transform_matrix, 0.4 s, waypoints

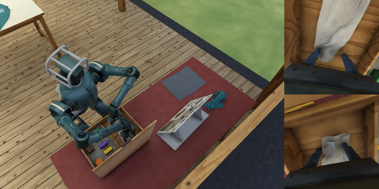R 499 -67 27, 10 -4 -99, -35 -94 0, 72. L 336 -8 28, 0 1 -100, -34 -94 -1, 72. Base. Camera 924 -519 1485, -31 48 -82, 86 50 -3
right matrix: 0.933 -0.346 0.102 0.499 -0.344 -0.938 -0.037 -0.067 0.108 0.000 -0.994 0.027; gripper: 0.072
left matrix: 0.941 -0.339 0.003 0.336 -0.339 -0.941 0.007 -0.008 0.001 -0.008 -1.000 0.028; gripper: 0.072
base: 0.000 0.000 0.000

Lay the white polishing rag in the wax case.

right matrix: 0.933 -0.347 0.101 0.499 -0.346 -0.938 -0.024 -0.068 0.103 -0.012 -0.995 0.059
left matrix: 0.941 -0.339 0.001 0.336 -0.339 -0.941 0.002 -0.008 0.001 -0.002 -1.000 0.060
